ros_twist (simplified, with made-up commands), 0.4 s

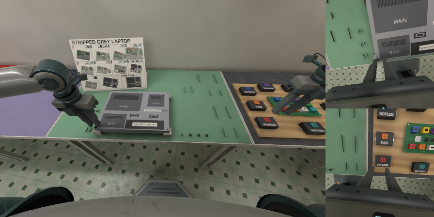R 453 -506 139, 0 0 -100, -10 -100 0, 40. L 400 321 84, 0 -1 -100, -1 -100 1, 22. Base. Camera 128 2 548, 62 2 -78, 3 -100 0

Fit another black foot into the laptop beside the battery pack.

right_twist: {linear: {x: 0.000, y: 0.000, z: 0.000}, angular: {x: 0.00, y: 0.00, z: 0.00}}
right_gripper: {position: 0.040}
left_twist: {linear: {x: -0.003, y: -0.247, z: 0.001}, angular: {x: 0.00, y: 0.00, z: 0.00}}
left_gripper: {position: 0.022}
cmd_vel: {linear: {x: 0.000, y: 0.000}, angular: {z: 0.000}}
